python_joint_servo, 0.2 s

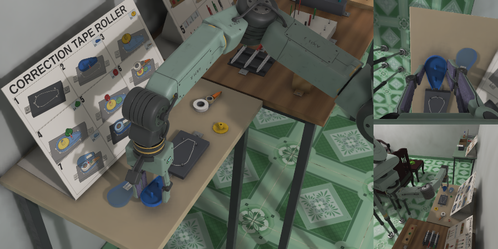R joints 2 108 -90 98 -72 87 -9, 567 385 831, 0 0 -100, 97 25 0, 49. Torso joints 553. Camera 61 898 1755, 44 -55 -71, -78 -62 -1
arm.servo_j([0.034, 1.883, -1.573, 1.715, -1.264, 1.526, -0.150])
arm.gripper.move(0.049)
torso.move(0.553)

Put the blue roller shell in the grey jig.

arm.servo_j([0.145, 1.911, -1.524, 1.777, -1.231, 1.546, -0.157])
arm.gripper.move(0.047)
